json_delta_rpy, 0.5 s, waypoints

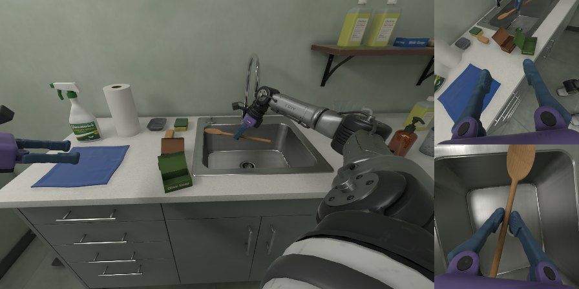R 511 -639 969, 46 20 -86, 39 -92 0, 9. L 625 -88 1108, 0 -87 -49, -100 0 0, 62. Camera 100 -66 1370, 57 -62 -54, -73 -68 0

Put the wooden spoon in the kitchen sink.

{"right": {"position": {"x": -12.1, "y": -43.8, "z": -61.2}, "rotation": {"roll": -0.2, "pitch": 0.0, "yaw": -4.1}, "grip": 0.00}, "left": {"position": {"x": 0.3, "y": 0.0, "z": -0.1}}}
